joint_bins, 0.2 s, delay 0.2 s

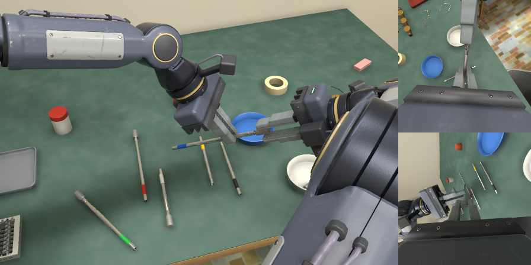R joints 5 59 -16 53 51 84 156, 629 -143 171, 0 85 -53, -5 -53 -85, 19. L joints -4 63 29 64 -25 45 -58, 628 -75 138, 17 -51 -84, -99 -9 -14, 7. Torso joints 523. Camera 131 -233 655, 65 29 -70, 38 -92 -2

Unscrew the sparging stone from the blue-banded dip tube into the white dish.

128 128 128 128 128 129 129 0 128 128 128 128 128 128 128 0 128
